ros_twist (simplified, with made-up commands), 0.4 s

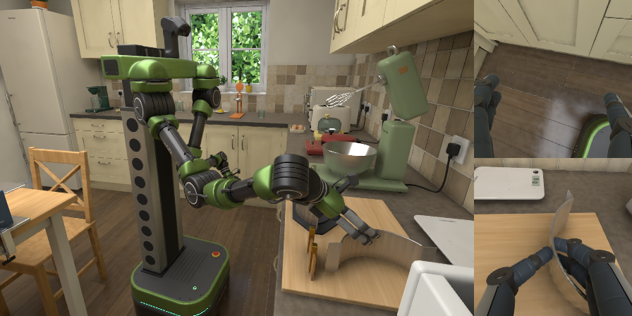R 802 -455 967, 81 -1 -58, 9 -99 15, 0, tips 0 -8 144, 12 7 146, -12 5 146. L 217 376 599, 47 36 -81, 32 -92 -23, 126, tips 0 75 145, 12 -74 147, -12 -74 147. Base. Camera 676 -995 1307, -31 89 -33, 94 33 1

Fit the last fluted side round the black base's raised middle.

right_twist: {linear: {x: 0.012, y: 0.015, z: 0.065}, angular: {x: 0.01, y: 0.01, z: -0.45}}
right_gripper: {position: 0.000}
right_thumb: {thumb_x: 0.000, thumb_y: 0.000, thumb_z: 0.000}
right_index: {index_x: 0.000, index_y: 0.000, index_z: 0.000}
right_middle: {middle_x: 0.000, middle_y: 0.000, middle_z: 0.000}
left_twist: {linear: {x: 0.000, y: 0.000, z: 0.000}, angular: {x: 0.00, y: 0.00, z: 0.00}}
left_gripper: {position: 0.126}
left_thumb: {thumb_x: 0.000, thumb_y: 0.000, thumb_z: 0.000}
left_index: {index_x: 0.000, index_y: 0.000, index_z: 0.000}
left_middle: {middle_x: 0.000, middle_y: 0.000, middle_z: 0.000}
cmd_vel: {linear: {x: 0.000, y: 0.000}, angular: {z: 0.000}}
